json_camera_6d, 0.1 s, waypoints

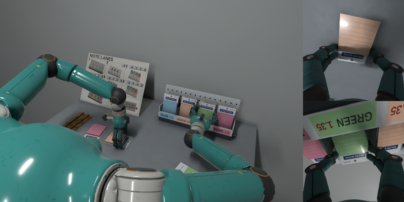R 262 51 990, 42 -43 80, -90 -34 29, 69, tips 0 -45 145, 12 42 146, -12 41 146. L -140 179 972, 0 85 53, 20 -52 83, 82, tips 0 50 145, 12 -49 146, -12 -49 146. Base. Camera 690, -1 -84 -54
{"right": {"position": [0.262, 0.051, 0.990], "rotation": [-0.143, 0.836, 0.530, -0.896, -0.336, 0.290], "gripper": 0.069, "thumb": [0.000, -0.045, 0.145], "index": [0.012, 0.042, 0.146], "middle": [-0.012, 0.041, 0.146]}, "left": {"position": [-0.140, 0.179, 0.972], "rotation": [-0.979, -0.105, 0.175, 0.204, -0.522, 0.828], "gripper": 0.082, "thumb": [0.000, 0.050, 0.145], "index": [0.012, -0.049, 0.146], "middle": [-0.012, -0.049, 0.146]}, "base": [0.000, 0.000, 0.000]}

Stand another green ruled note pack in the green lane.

{"right": {"position": [0.262, 0.051, 0.990], "rotation": [-0.145, 0.837, 0.528, -0.896, -0.338, 0.290], "gripper": 0.055, "thumb": [0.000, -0.039, 0.145], "index": [0.012, 0.037, 0.146], "middle": [-0.012, 0.036, 0.146]}, "left": {"position": [-0.140, 0.179, 0.973], "rotation": [-0.979, -0.105, 0.175, 0.204, -0.521, 0.829], "gripper": 0.070, "thumb": [0.000, 0.041, 0.145], "index": [0.012, -0.040, 0.146], "middle": [-0.012, -0.040, 0.146]}, "base": [0.000, 0.000, 0.000]}
